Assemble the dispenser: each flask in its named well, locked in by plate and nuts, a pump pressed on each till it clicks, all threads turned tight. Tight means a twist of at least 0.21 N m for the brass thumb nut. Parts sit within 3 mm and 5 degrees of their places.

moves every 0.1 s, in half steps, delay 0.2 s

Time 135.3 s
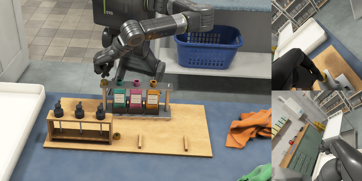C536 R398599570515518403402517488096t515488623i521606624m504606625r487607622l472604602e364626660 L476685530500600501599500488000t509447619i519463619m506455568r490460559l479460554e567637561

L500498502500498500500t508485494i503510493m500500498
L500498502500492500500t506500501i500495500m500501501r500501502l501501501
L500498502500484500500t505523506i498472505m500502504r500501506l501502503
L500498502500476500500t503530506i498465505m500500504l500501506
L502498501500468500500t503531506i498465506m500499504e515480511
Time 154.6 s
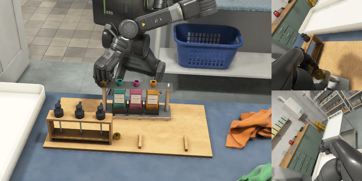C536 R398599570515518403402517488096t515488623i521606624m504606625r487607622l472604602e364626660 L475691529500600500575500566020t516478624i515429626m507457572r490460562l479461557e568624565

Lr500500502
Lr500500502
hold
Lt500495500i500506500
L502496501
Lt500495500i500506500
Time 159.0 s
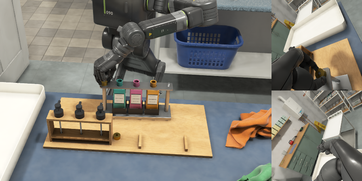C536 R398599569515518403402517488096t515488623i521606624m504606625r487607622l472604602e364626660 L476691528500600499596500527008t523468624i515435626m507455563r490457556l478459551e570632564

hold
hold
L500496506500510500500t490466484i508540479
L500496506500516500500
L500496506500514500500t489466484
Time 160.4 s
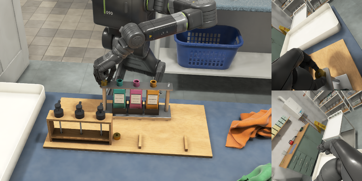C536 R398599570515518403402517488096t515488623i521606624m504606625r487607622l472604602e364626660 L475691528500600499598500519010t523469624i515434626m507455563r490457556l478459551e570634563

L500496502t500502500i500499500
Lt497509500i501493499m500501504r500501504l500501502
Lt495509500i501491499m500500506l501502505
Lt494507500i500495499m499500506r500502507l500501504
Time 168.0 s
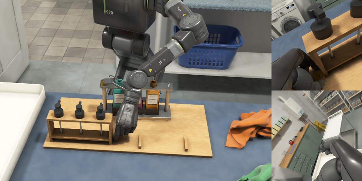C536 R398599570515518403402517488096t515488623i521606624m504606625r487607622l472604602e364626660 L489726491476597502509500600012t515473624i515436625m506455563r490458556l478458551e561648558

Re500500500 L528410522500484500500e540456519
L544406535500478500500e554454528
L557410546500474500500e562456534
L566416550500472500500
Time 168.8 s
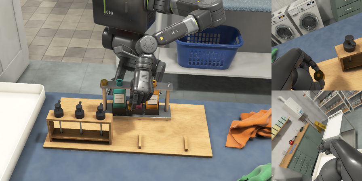C536 R398599570515518403402517488096t515488623i521606624m504606625r487607622l472604602e364626660 L504696503476597496484500599012t515473624i515437625m506455563r490458556l478458551e580633568

L584450566502470500500t500490497r500499500e563500554
L587458569501470498500
L584476566501474498500
L574494558502480500500
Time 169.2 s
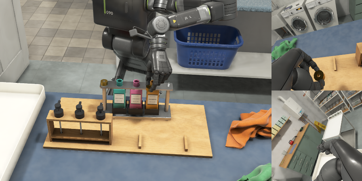C536 R398599570515518403402517488096t515488623i521606624m504606625r487607622l472604602e364626660 L521684515477597491464500593012t515473624i515436625m506455563r490458556l478458551e594632579

L556514542502486500500
L533526525
L513526511501496498500
hold
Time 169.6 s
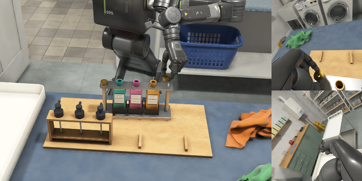C536 R399599570515518403402517488096t515488623i521606624m504606625r487607622l472604602e364626660 L537683527479597488450500587012t515473624i515436625m506455563r490457556l478458551e606641590

hold
hold
L500498502
hold
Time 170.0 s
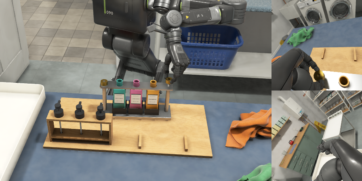C536 R399599570515518403402517488096t515488623i521606624m504606625r487607622l472604602e364626660 L538686527479597488449500586012t515473624i515436625m506455563r490457556l478458551e606642590

L500502502
L500508502
L500512502
L499512502
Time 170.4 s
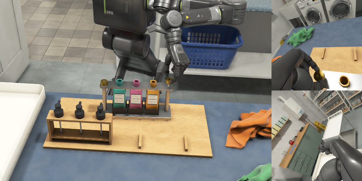C536 R399599570515518403402517488096t515488623i521606624m504606625r487607622l472604602e364626660 L538687527480597488449500586012t515473624i515436625m506455563r490457556l478458551e607642590

L499512502
L498510500500502500500
L500504500500514500500
L500500500500526500500
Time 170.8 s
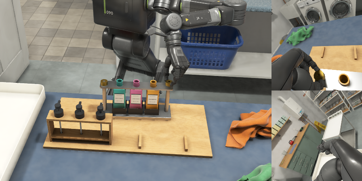C536 R399599570515518403402517488096t515488623i521606624m504606625r487607622l472604602e364626660 L538689528480597488450500586012t515472624i515436625m506455563r490457556l478458551e607643590

L500500500500534500500
L500500500500534500500
L500500500500536500500
L500500500500536500500
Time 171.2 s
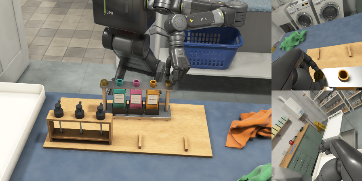C536 R399599570515518403402517488096t515488623i521606624m504606625r487607622l472604602e364626660 L538690527478597492466500594012t516472624i515436625m506455563r490457556l478458551e609646593

L500500500500534500500
L498500500500534500500
L498500500500534502500
L498500500500534502500
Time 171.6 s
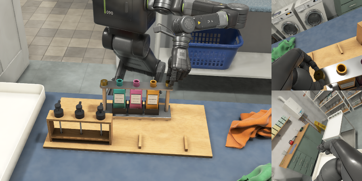C536 R399599570515518403402517488096t515488623i521606624m504606625r487607622l472604602e364626660 L538690527477597498490500600012t516472624i515436625m506455563r490457556l478458551e612650597

L498500500500534500500
L498500500500534500500t499491498i502511497
L498500500500536500500
L498500500500536500500
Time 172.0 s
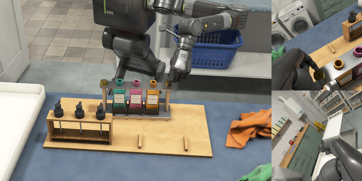C536 R399599570515518403402517488096t515488623i521606624m504606625r487607622l472604602e364626660 L538690527477597504514500599012t516472624i515436625m506455563r490457556l478458551e613652600

L498500500500534500500
L498500500500532500500
L498500500500520500500
hold
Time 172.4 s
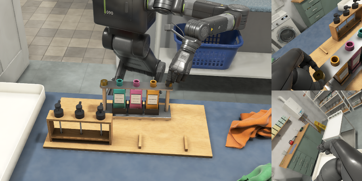C536 R399599570515518403402517488096t515488623i521606624m504606625r487607622l472604602e364626660 L538690527478597509538500592012t515472624i516436625m506455563r490457556l478458551e614652600

L499500502500502500500
hold
hold
Lt500495499i501505499
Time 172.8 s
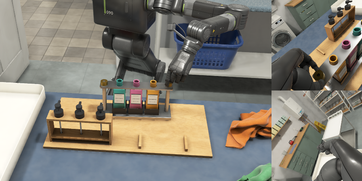C536 R399599570515518403402517488096t515488623i521606624m504606625r487607622l472604602e364626660 L538690527478597510544500590012t515472624i516436625m506455563r490457556l478458551e613652600

L499500502501500498500t499500500i500500501
L497500503498500492500t500501500i500499500
L497500503495500487500t500502500i500499500
L495500505490500478500t500503500i500499499
L495502505487500472500t500503500i500498500
L495500505488500476500t500509500i500490499m500501504r500502503l501502502
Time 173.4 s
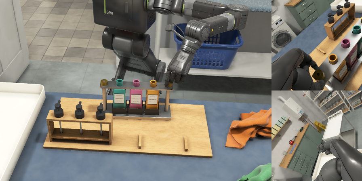C536 R399599570515518403402517488096t515488623i521606624m504606625r487607622l472604602e364626660 L538690527483598509544500590014t515474624i515434625m506455563r490457556l478458551e613652599

L497500505492500483500t500514501i500482500m500501506r500503504l500501503
L503498512496500491500t500517501i500480500m500500506r500500505l501502505
L506498523t500512500i500488500m500500506r500500503l500501503
L496498540i500496500m500500506r500500502
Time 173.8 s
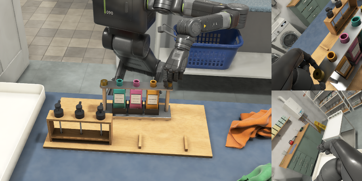C536 R399599570515518403402517488096t515488623i521606624m504606625r487607622l472604602e364626660 L538691528499600501544499590032t515485624i515420625m506456567r490459559l478459553e612650597

L484498551r500500502l500500502
L487498557r500500502
L501498553r500500502
L516500541r500500502l501500502
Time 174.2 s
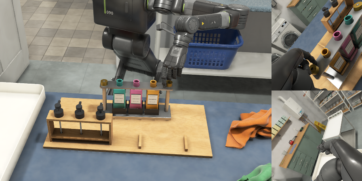C536 R399599570515518403402517488096t515488623i521606624m504606625r487607622l472604602e364626660 L537691536500600500544500590045t515494624i515412625m506456574r490459562l478460557e614653601

L525498525r500500502
L532498504e506526525
L533498485r500501501l500501501e504520516
L530498470r500501501e499510502
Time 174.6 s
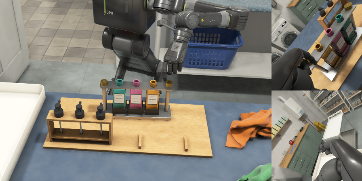C536 R399599570515518403402517488096t515488623i521606624m504606625r487607622l472604602e364626660 L541691544500600500544500590045t515494624i515413625m506456574r490459565l479460559e617658608

L520500466
L508498465
L494500467i499494499
L485500471i499492499
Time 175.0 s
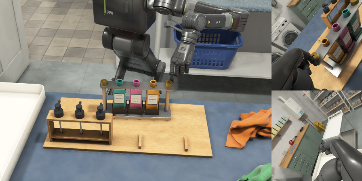C536 R399599570515518403402517488096t515488623i521606624m504606625r487607622l472604602e364626660 L546691539500600501545499590042t515494624i516418626m506456574r490460566l478461560e617659608

L477500481i500490499
L472500495i500491500
L467498508i501494500
L468498522
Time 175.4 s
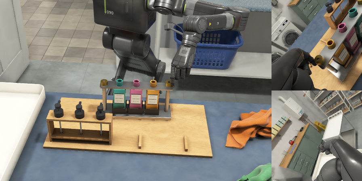C536 R399599570515518403402517488096t515488623i521606624m504606625r487607622l472604602e364626660 L545691534500600501544499590044t515494624i514413625m506456574r490460566l478461560e615656605

L474498529i503503501
L485498532i504507501
L496498534i503511502
L507498529i501514502
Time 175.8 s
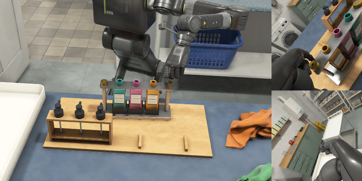C536 R398599570515518403402517488096t515488623i521606624m504606625r487607622l472604602e364626660 L540691537500600500544500590050t515494624i514401624m506456574r490460566l478461560e615654603

L516498521i499514501
L522500507i499511500
L525500494i499502500
L522498482i499497500
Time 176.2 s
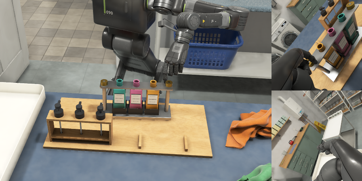C536 R399599570515518403402517488096t515488623i521606624m504606625r487607622l472604602e364626660 L541691542500600500545500590043t515494624i517416626m506456574r490460566l478461560e616658607

L517498475i499495500
L507498469i498493499
L498498467i498490499
L489500472i498488499
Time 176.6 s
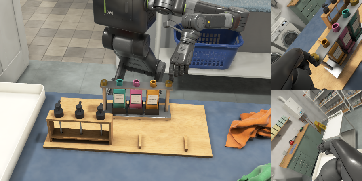C536 R399599570515518403402517488096t515488623i521606624m504606625r487607622l472604602e364626660 L546691539500600501545499589041t515494624i516420626m506456574r490460566l478461560e617658608

L479500481i500487499
L472500495i501490500
L469498508
L470498522i502499501
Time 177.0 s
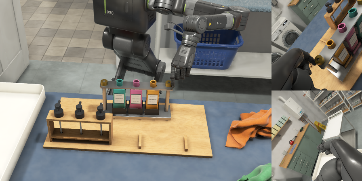C536 R399599570515518403402517488096t515488623i521606624m504606625r487607622l472604602e364626660 L545691534500600501544499590045t515494624i513412625m506456574r490460566l478461560e616656605

L476498529i502504501
L487498532i502508501
L499498531i501511501
L509498527i500512501
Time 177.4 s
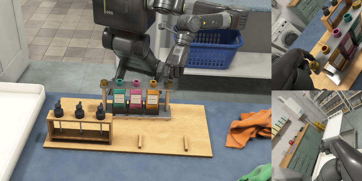C536 R398599570515518403402517488096t515488623i521606624m504606625r487607622l472604602e364626660 L540691536500600500544500590050t515494624i515402624m506456574r490460566l478461560e615654603

L515500519i499512501
L522500507i498510500
L527498493i498504500e504520516
L524498482i499498500
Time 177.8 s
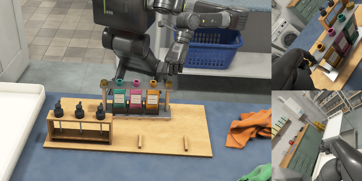C536 R399599570515518403402517488096t515488623i521606624m504606625r487607622l472604602e364626660 L541691542500600500545500589044t515494624i516414626m506456574r490460566l478461560e616657607

L518498473
L507500471i500493500
L499500469i499491499
L489500474i500489499
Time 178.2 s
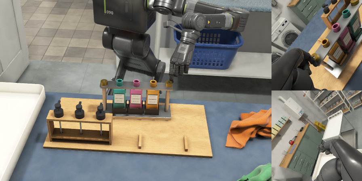C536 R399599570515518403402517488096t515488623i521606624m504606625r487607622l472604602e364626660 L546691538500600501545500590041t515494624i515420626m506456574r490460566l478461560e616658608

L479500481i500488499
L471500493i501490499
L467498508i501493500
L468498522i502498500
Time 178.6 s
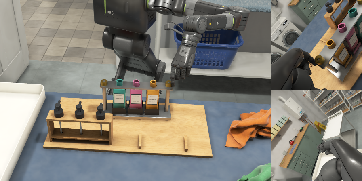C536 R399599570515518403402517488096t515488623i521606624m504606625r487607622l472604602e364626660 L546691534500600501544500590045t515494624i514413625m506456574r490460566l478461560e616656605

L474498529i503503501
L487498532i502507501
L499498531i502510502
L509498527i500512502
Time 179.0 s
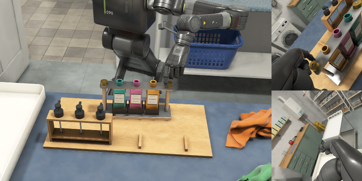C536 R398599570515518403402517488096t515488623i521606624m504606625r487607622l472604602e364626660 L539691537500600500544500590050t515494624i515402624m506456574r490460566l478461560e615654603

L514498521i499514502
L513500519i499512501
L506500517i498506500
L484500502i499499499
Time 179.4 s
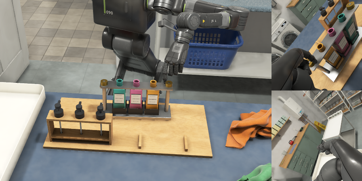C536 R398599570515518403402517488096t515488623i521606624m504606625r487607622l472604602e364626660 L541691542500600500545500590044t515494624i517414626m506456574r490460566l478461560e616658607

L465498482i499496499
L464498464
L480498453i500497500
L506498451
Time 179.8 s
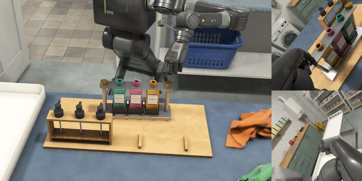C536 R399599570515518403402517488096t515488623i521606624m504606625r487607622l472604602e364626660 L539691542500600500544500590043t515494624i515415625m506456574r490460566l478461560e615655604

L525498459
L521498478
L509498494
hold
